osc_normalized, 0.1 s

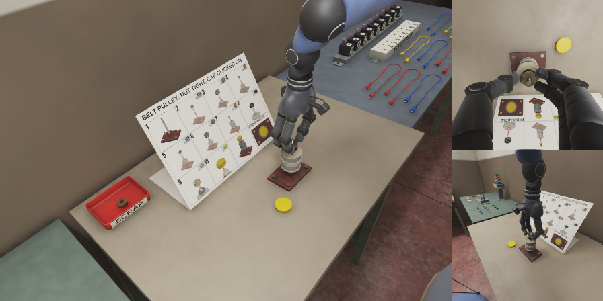R 590 -247 137, 1 0 -100, 17 98 0, 29, tips 0 -27 176, 15 25 178, -15 25 178. Base. Camera 277 385 743, 49 -55 -67, -78 -62 -7

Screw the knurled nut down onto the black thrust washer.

[0.000, 0.000, 0.000, 0.001, 0.003, 0.285, 0.60, 0.000, 0.000, 0.000, 0.000, 0.000, 0.000, 0.000, 0.000, 0.000, 0.000, 0.000, 0.000]
